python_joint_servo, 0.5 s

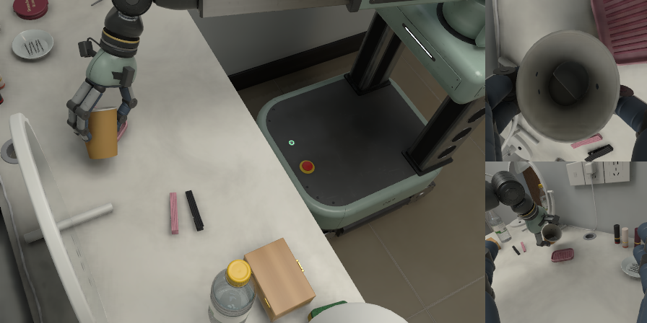R joints 35 85 51 86 -81 7, 604 -261 995, 69 72 -8, 70 -69 -19, 126, tips 0 -75 146, 12 74 147, -12 74 147. L joints -16 88 231 -26 -68 39, 785 67 830, 44 30 -85, -83 -24 -51, 54, tips 0 38 146, 12 -34 146, -12 -33 147. Torso joints 546. Camera 844 599 1566, -30 -42 -85, -89 45 9
right.servo_j([0.604, 1.485, 0.051, 1.503, -1.406, 0.120])
right.gripper.move(0.126)
right.move_thumb(0.000, -0.075, 0.146)
right.move_index(0.012, 0.074, 0.147)
right.move_middle(-0.012, 0.074, 0.147)
left.servo_j([-0.271, 1.543, 0.231, -0.447, -1.194, 0.688])
left.gripper.move(0.054)
left.move_thumb(0.000, 0.038, 0.146)
left.move_index(0.012, -0.034, 0.146)
left.move_middle(-0.012, -0.033, 0.147)
torso.move(0.546)

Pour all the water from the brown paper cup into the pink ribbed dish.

left.servo_j([-0.353, 1.465, 0.227, -0.756, -1.116, 0.710])
left.gripper.move(0.052)
left.move_thumb(0.000, 0.037, 0.146)
left.move_index(0.012, -0.033, 0.147)
left.move_middle(-0.012, -0.032, 0.147)
